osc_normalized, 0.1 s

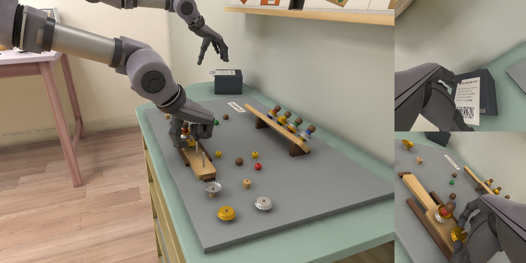R 332 -442 32, 0 0 -100, 98 21 0, 12, tips 15 26 108, 22 63 110, 5 44 64, -12 42 58, -28 39 52. L 622 -25 130, 0 0 -100, -100 0 0, 96, tips 15 12 123, 26 -105 124, 5 -106 125, -16 -106 122, -40 -102 103. Base. Camera 97 -961 351, 39 81 -45, 90 -44 -2

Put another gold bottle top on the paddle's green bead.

[0.000, 0.000, 0.000, 0.000, 0.000, 0.000, 1.00, 0.000, -0.009, 0.004, 0.006, 0.014, 0.004, 0.000, 0.000, 0.000, 0.000, 0.000, 0.000, 0.000, 0.000, 0.000, 0.000, 0.000, 0.000, 0.000, 0.000, 0.000, -1.00, 0.000, 0.000, 0.000, 0.000, 0.000, 0.000, 0.000, 0.000, 0.000, 0.000, 0.000, 0.000, 0.000, 0.000, 0.000, 0.000, 0.000, 0.000]
